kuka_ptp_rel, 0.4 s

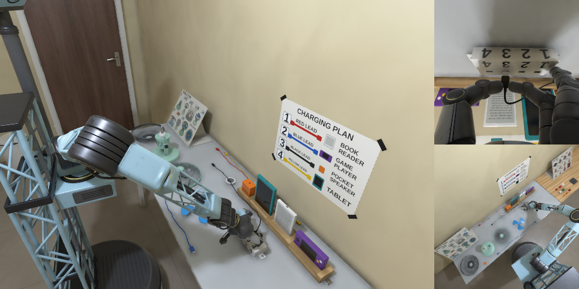R joints 78 59 43 110 -22 0 -130, 670 -406 64, 64 8 -76, -8 100 4, 9, tips 0 -19 158, 30 95 176, 0 13 161, -30 94 177. Torso joints 497. Base. Camera 206 -1010 940, 36 78 -52, 91 -41 2

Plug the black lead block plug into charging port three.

PTP_REL {A1 -0.21, A2 0.34, A3 -0.35, A4 -0.17, A5 -0.28, A6 -0.27, A7 -0.10}
GRIP(0.0)
SET_thumb({thumb_x 0.0, thumb_y 1.0, thumb_z -1.0})
SET_middle({middle_x 0.0, middle_y -2.0, middle_z -2.0})
